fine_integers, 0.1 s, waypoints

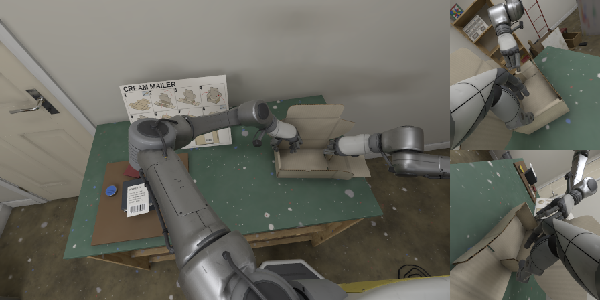R 560 -141 88, 45 3 -89, 6 100 7, 17, tips 16 26 122, 18 71 124, 7 48 74, -11 43 67. L 577 50 107, 3 -7 -100, 8 99 -7, 39, tips 14 -25 133, 25 -79 135, 6 -80 135, -11 -80 131. Base. Camera 133 251 823, 54 3 -84, -4 -100 -6
55998,-14124,8815,1059,26721,691,1714,1566,2609,12216,1770,7133,12357,717,4752,7372,-1076,4337,6727,57749,4970,10687,1152,31061,-1124,3856,1436,-2463,13347,2491,-7917,13530,623,-7962,13487,-1095,-8008,13122,0,0,0

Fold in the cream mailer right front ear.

53325,-14684,10087,1103,28886,3793,3349,1315,1499,12617,1627,8258,12379,717,4752,7972,-1078,4355,7090,58489,418,9085,1156,31025,-1036,4669,1318,-1952,13427,2490,-8215,13524,621,-8284,13487,-1093,-8270,13120,0,0,1
